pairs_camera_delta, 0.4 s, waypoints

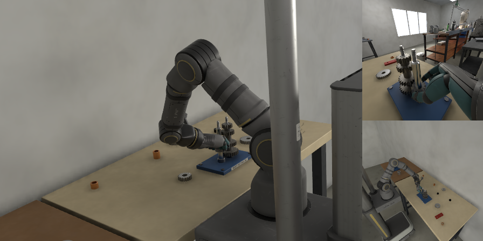R 124 87 1510, 28 38 88, 95 -1 -30, 17, tips 12 18 104, 13 58 106, 5 37 55. Base. Camera 624, -11 -94 -31

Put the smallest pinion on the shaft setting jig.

position x=+3 y=+25 z=+8 rotation rx=-0.1 ry=-0.1 rz=+0.1 grip=-15 thumb thumb_x=+0 thumb_y=+7 thumb_z=-1 index index_x=+0 index_y=-7 index_z=-1 middle middle_x=+0 middle_y=+0 middle_z=+0 | base forward=+0 left=+0 turn_left=+0.0
